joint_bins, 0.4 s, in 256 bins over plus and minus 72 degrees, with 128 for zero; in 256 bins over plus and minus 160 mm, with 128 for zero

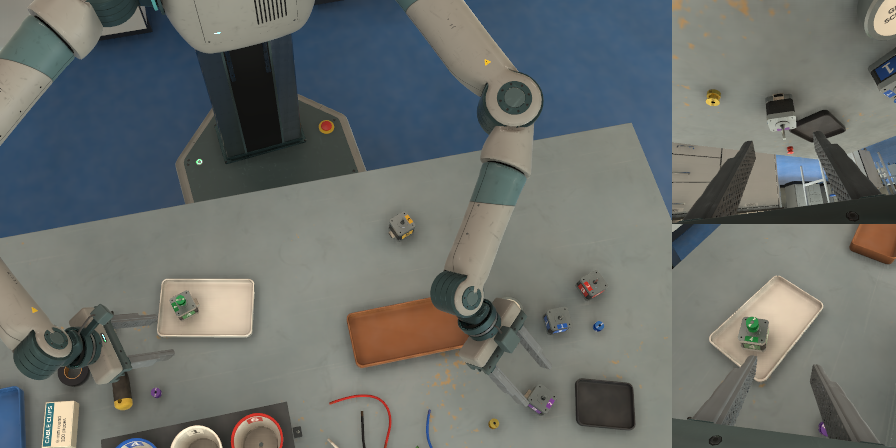R joints 78 57 -92 80 -58 73 -88, 608 -336 884, -13 56 -82, 98 22 -1, 66. L joints 80 23 -98 63 -143 71 -88, 897 305 892, 60 44 -67, -59 81 1, 72. Torso joints 715. Base. Camera 1046 -113 2270, -37 11 -92, 30 95 0

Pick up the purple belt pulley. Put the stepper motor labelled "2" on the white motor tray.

138 112 115 125 91 130 151 132 128 128 128 128 128 128 128 144 128 128 128 128
